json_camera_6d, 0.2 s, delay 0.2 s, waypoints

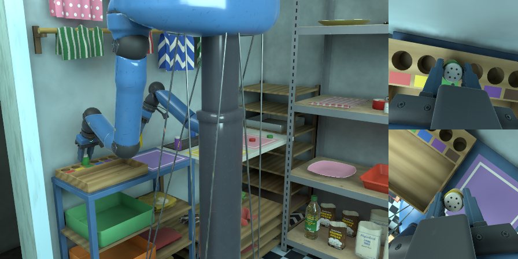R -263 17 1728, -41 89 20, -4 -24 97, 34. L -498 124 1675, -30 81 50, 68 -19 71, 34. Base. Camera 1323, -1 -97 -24
{"right": {"position": [-0.263, 0.017, 1.728], "rotation": [-0.910, -0.391, -0.134, -0.039, -0.241, 0.970], "gripper": 0.034}, "left": {"position": [-0.498, 0.124, 1.675], "rotation": [-0.670, -0.552, 0.496, 0.681, -0.191, 0.707], "gripper": 0.034}, "base": [0.000, 0.000, 0.000]}

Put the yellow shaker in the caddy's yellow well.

{"right": {"position": [-0.263, 0.017, 1.729], "rotation": [-0.910, -0.391, -0.133, -0.039, -0.241, 0.970], "gripper": 0.000}, "left": {"position": [-0.498, 0.125, 1.675], "rotation": [-0.672, -0.553, 0.493, 0.675, -0.184, 0.714], "gripper": 0.048}, "base": [0.000, 0.000, 0.000]}
